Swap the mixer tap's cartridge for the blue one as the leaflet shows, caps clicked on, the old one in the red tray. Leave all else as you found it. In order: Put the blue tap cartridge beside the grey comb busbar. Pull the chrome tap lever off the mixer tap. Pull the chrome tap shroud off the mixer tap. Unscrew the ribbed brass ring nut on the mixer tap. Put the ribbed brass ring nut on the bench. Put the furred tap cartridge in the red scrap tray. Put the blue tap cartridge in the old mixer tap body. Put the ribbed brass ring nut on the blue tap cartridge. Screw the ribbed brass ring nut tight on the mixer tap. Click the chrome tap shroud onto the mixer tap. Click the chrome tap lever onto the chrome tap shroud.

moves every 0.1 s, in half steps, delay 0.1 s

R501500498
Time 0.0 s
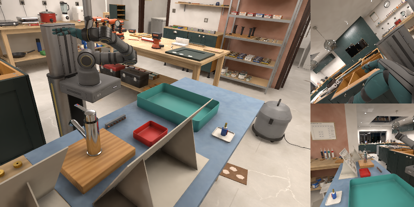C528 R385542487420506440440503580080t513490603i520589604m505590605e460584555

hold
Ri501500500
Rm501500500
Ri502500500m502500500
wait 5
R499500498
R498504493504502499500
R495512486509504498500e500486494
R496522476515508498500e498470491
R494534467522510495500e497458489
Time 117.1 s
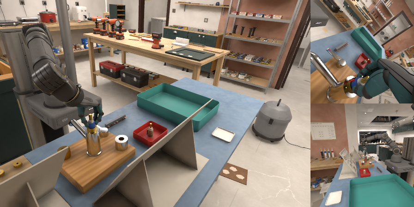C528 R447597391502600497568501574017t513523605i520554605m505553605e390538437

Rt500510498i499495499m500496499
Rt499500500i500499500m500499500
Rt500499500i500501500m500501500
Rt500499500i500502500m500502500
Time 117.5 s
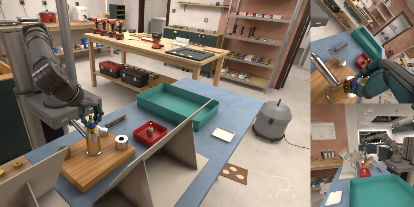C528 R447597391503600497568501574020t513521605i520555606m505554606e390538437

Rt500499500i500503500m500503500
Rt500498500i500503500m500503500
Rt500492500i500508500m500509500
Rt500488500i500513500m500513500
Rt500484500i500516500m500517500
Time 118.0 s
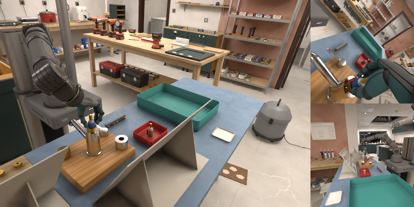C528 R447597391503600497568501574030t513517605i520561606m505560606e390538437

Ri500513500
Rt500493499
hold
R500498500m501501500
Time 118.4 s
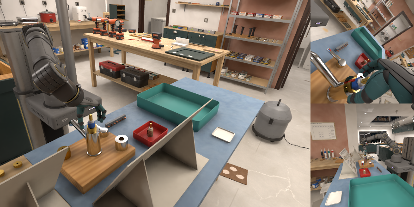C528 R447597391503600497568501574058t513504605i520575606m505574606e390538437

hold
R500488500
R500474500
R500452500
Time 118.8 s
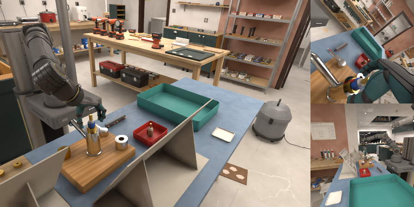C528 R447596391503600497568501574059t513504604i520576606m506575606e390538437

R500432500
R492424498500502500500
R481432493500506500500
R458450485502514501500
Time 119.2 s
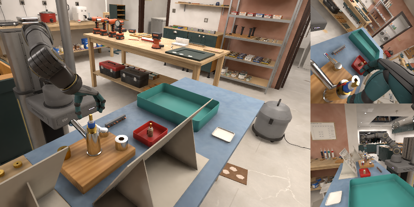C528 R446584391503600496568501573059t513504604i520576606m506575606e390537438

R432468476502524501500
R411488468502534499500
R403508466504542499500
R411536468504550501500
